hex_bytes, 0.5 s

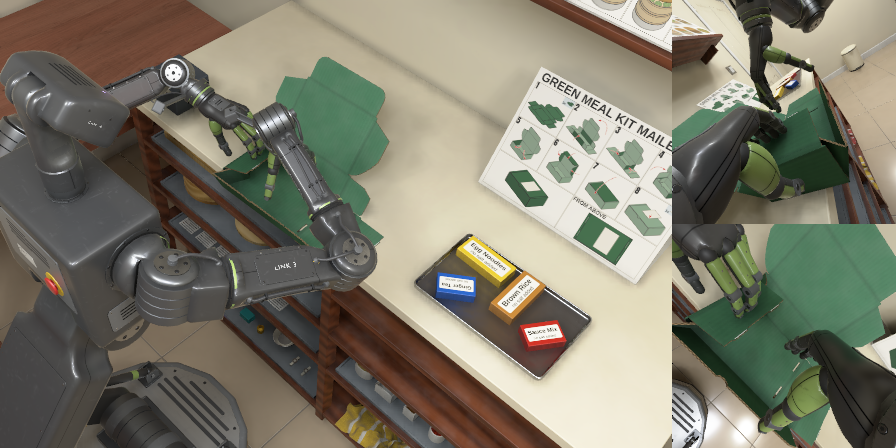R -64 1121 1070, -12 97 -22, 45 24 86, 96, tips 15 -12 123, 21 106 124, 4 108 125, -12 107 121, -28 104 102. L -164 1151 1190, 36 90 -24, -77 43 47, 71, tips 15 -5 124, 21 -89 125, 4 -91 125, -12 -90 122, -27 -88 110. Base. Camera 2084, 3 76 65, 100 -5 0

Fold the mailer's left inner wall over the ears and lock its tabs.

7949414074827D46A70008008008008008008008008008008008008008008008008A18157C35C86CB48432A7FF8308007F47D37FF7FE7D27F17FF7D38007FD7D47F8800800800
